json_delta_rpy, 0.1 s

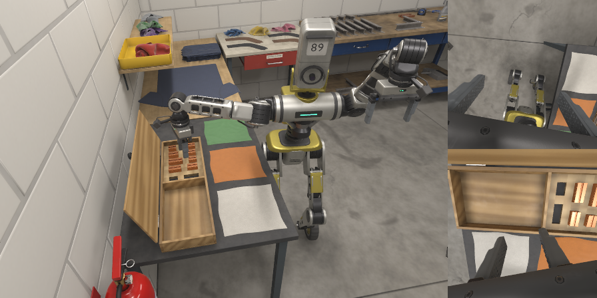R 307 -537 1089, 9 -3 -100, -92 -40 -6, 50. L 444 139 1287, 0 0 -100, 0 -100 0, 110. Base. Camera 1197 -352 1793, -78 -2 -62, 1 100 -5

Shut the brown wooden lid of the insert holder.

{"right": {"position": {"x": -5.5, "y": -15.1, "z": 8.2}, "rotation": {"roll": -0.1, "pitch": -0.9, "yaw": -2.4}}}
